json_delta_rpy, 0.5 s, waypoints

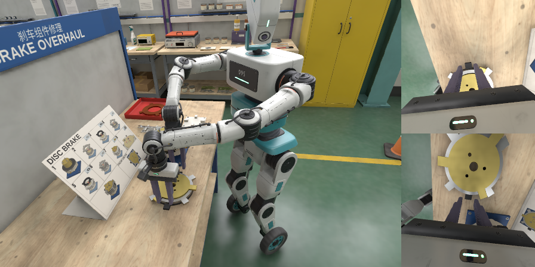R 515 52 49, 0 0 -100, 78 -62 0, 36. L 638 206 51, -1 0 -100, 78 -63 0, 36. Base. Camera 767 798 707, -37 -75 -54, -88 47 -6

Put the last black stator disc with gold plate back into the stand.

{"right": {"position": {"x": 2.5, "y": 3.4, "z": -35.7}}, "left": {"position": {"x": -0.4, "y": -0.9, "z": -36.5}, "rotation": {"roll": 0.0, "pitch": -0.2, "yaw": 0.5}}}
